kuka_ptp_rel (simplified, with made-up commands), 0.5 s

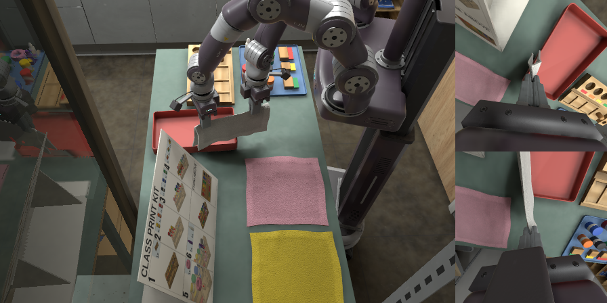R joints -54 41 14 92 0 33 17, 316 162 169, 0 0 -100, 60 -80 0, 4. L joints 9 32 24 94 0 30 -152, 453 253 169, -1 0 -100, 60 -80 -1, 5. Torso joints 793. Base. Camera 198 1010 1120, 14 -57 -81, -97 -23 0

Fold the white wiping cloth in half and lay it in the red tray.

R: PTP_REL {A1 0.05, A2 -0.06, A3 0.03, A4 0.07, A5 0.03, A6 -0.06, A7 -0.07}
R: GRIP(0.0)
L: PTP_REL {A1 -0.07, A2 -0.01, A3 0.00, A4 0.00, A5 -0.05, A6 0.01, A7 0.11}
L: GRIP(0.0)
SET_base({forward 9.8, left 20.9, turn_left -2.09})
